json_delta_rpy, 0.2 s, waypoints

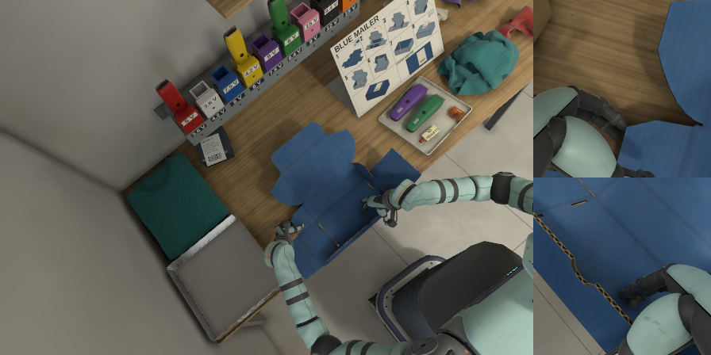R 419 51 26, -30 16 -94, 93 28 -25, 73, tips 13 -3 105, 18 83 106, 4 82 104. L 556 278 35, 5 -79 -61, -70 -46 54, 44, tips 13 -11 105, 18 -67 105, 4 -68 105. Base. Camera 245 323 1268, 38 -5 -92, -56 -81 -19

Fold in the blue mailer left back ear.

{"right": {"position": {"x": -2.2, "y": -0.1, "z": -8.4}, "rotation": {"roll": 0.0, "pitch": 1.6, "yaw": 0.3}, "grip": 0.86, "thumb": {"thumb_x": -0.2, "thumb_y": 2.3, "thumb_z": 0.5}, "index": {"index_x": 0.1, "index_y": 0.0, "index_z": 0.2}, "middle": {"middle_x": -0.8, "middle_y": -2.6, "middle_z": 2.0}}, "left": {"position": {"x": -27.1, "y": -20.3, "z": 24.9}, "rotation": {"roll": -3.4, "pitch": -2.4, "yaw": -1.6}, "grip": 0.54, "thumb": {"thumb_x": 0.1, "thumb_y": 0.2, "thumb_z": 0.1}, "index": {"index_x": 0.0, "index_y": 0.1, "index_z": 0.0}, "middle": {"middle_x": 0.0, "middle_y": 0.2, "middle_z": 0.0}}, "base": {"forward": 0.4, "left": 0.0, "turn_left": 0.0}}
